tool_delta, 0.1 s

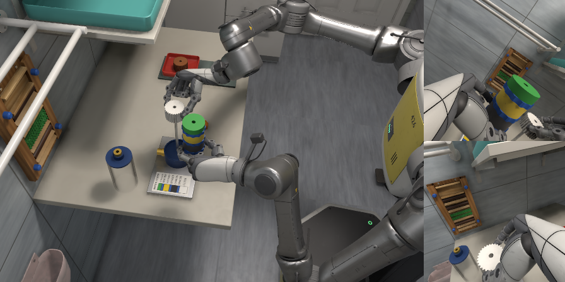R -80 788 738, -47 70 -53, -73 3 69, 30, tips 13 17 134, 16 79 135, 7 48 68, -11 47 61. L -24 782 600, -36 38 85, 92 -2 40, 33, tips 13 -16 134, 17 -81 135, 7 -49 68, -11 -47 60. Camera 1033, 2 79 62, 100 -3 0

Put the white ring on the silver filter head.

R497500503500500500485t499521496i503481496m500500500r500500500 L500500500500500500485t498477496i502521496m500501501r500501501
